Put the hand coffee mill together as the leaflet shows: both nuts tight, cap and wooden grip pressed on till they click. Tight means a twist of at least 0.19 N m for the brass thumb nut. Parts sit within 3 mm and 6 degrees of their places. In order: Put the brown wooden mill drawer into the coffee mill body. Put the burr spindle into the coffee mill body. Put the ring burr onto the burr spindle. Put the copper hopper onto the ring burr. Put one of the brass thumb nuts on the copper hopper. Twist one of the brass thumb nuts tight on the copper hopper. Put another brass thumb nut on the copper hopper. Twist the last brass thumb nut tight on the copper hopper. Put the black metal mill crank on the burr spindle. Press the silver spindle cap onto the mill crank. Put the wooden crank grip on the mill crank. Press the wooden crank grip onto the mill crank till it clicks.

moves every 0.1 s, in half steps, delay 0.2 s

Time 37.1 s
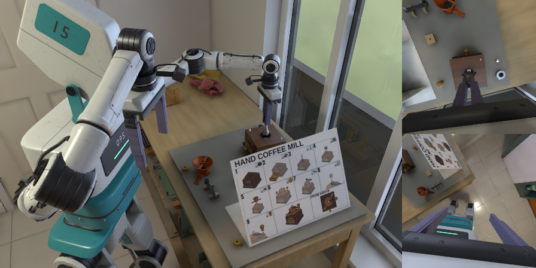C537 R465631415500600499473500404128e439599354 L559709548500600500473500596009e485642561

L500516500e500500500
L500516500e500498500
L500516500
L500516500
L500514500
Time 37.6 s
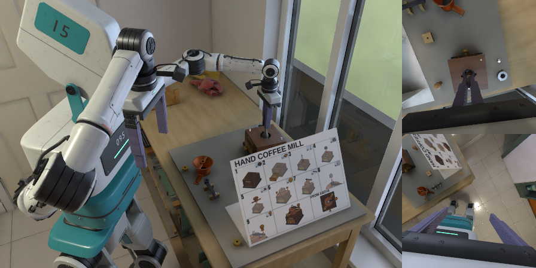C537 R464631415500600499473500404128e439599353 L559713548500600500473500596009e485642561

L502508500
hold
hold
L500500500500500500527
hold
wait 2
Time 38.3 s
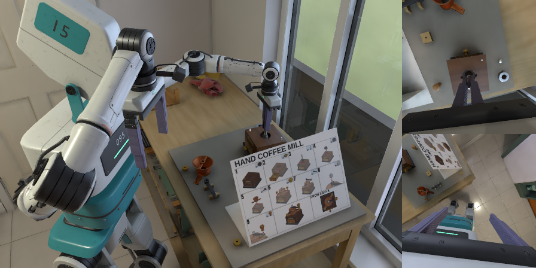C537 R464631415500600499473500404128e439599353 L559716548499600500473500596009e486643561

hold
hold
L500486500
L500460500
L500442500500498500500
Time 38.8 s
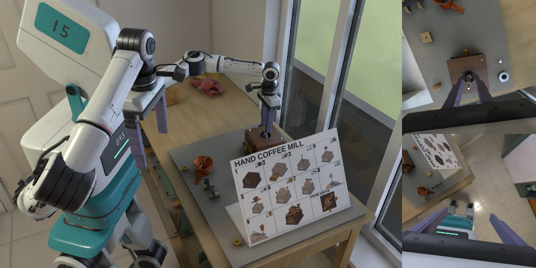C537 R464631415500600499473500404128e439599353 L559716548499600500473500596036e486643561

L500436502500494500500
L500446508500484500500
L501466516500466502500
L499486524499450504500e501492496
L498498528497438503500e500496500
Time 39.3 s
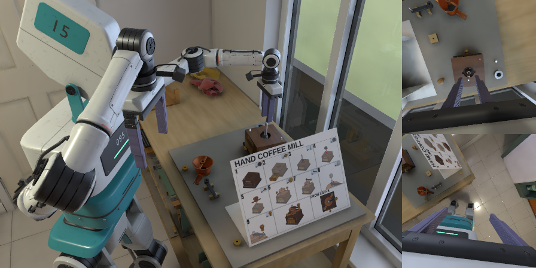C537 R464631414500600499473500404128e439599353 L559702549500600499468500595036e485639561

L499504533497432503538e500498500
L499508535497430503500
L499510533497430503500
L499512533497430503500
L502514531498432502500
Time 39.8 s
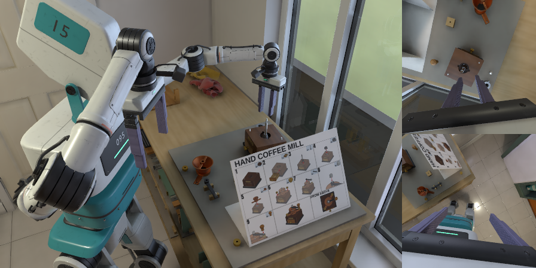C537 R464631415500600499473500404128e439599353 L559701557498600496421501561049e485638561

L502514531496432499500
L501516533496430499500
L501516533496430501500e490500508
L501516533496432501500e492504509
L503516533496432499500e485508513
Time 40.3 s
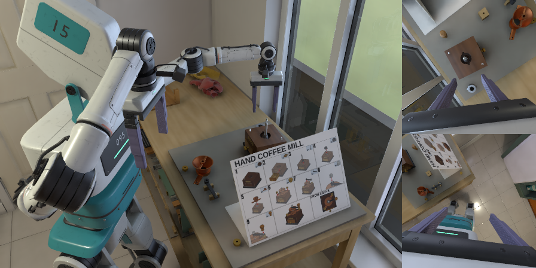C537 R464631415500600499473500404128e439599353 L559705566501600492400500491074e483641563

L503522535497430497500e486508517
L503522533497430497500
L501522533497430497500
L501526533497430497500
L503532535498430498500
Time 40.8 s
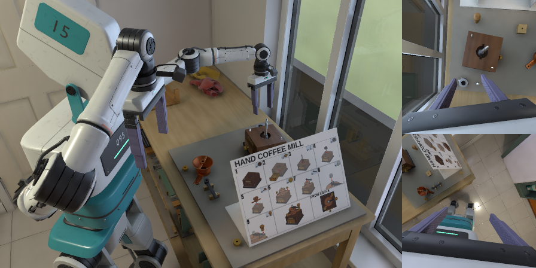C537 R464631415500600499473500404128e439599353 L559710575508599491423500436074e480643567

L503536535498432498500
L500546537499432496500
L501558535499434496500
L500560527498448498500e500514498
L501552516500470498500e505510495
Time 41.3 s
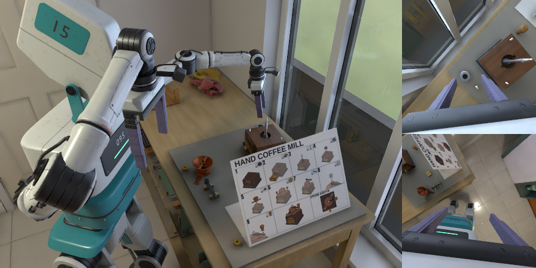C537 R465631415500600499473500404128e439599353 L560720584515599497479500402074e476647570

L500534508500488498500e502508498
L500516502e500504500
hold
hold
hold
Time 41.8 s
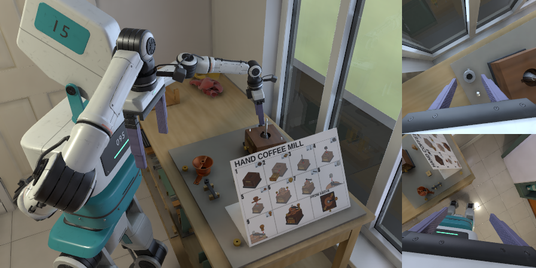C537 R465631415500600499473500404128e439599353 L560731589517599501505500400074e477649570

hold
L504514499
L507528497
L509538498
L508540502
L506534501
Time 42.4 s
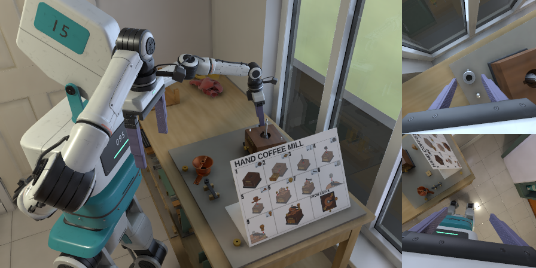C537 R464631415500600499473500404128e439599353 L561735588517598501505500400074e479652568

L504526501
L504514501
L502504500
hold
L500500500502500500465
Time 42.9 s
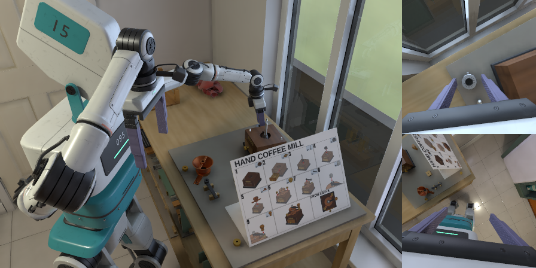C537 R464631415500600499473500404128e439599353 L562742588517598501505500400074e482655565

hold
hold
hold
hold
hold
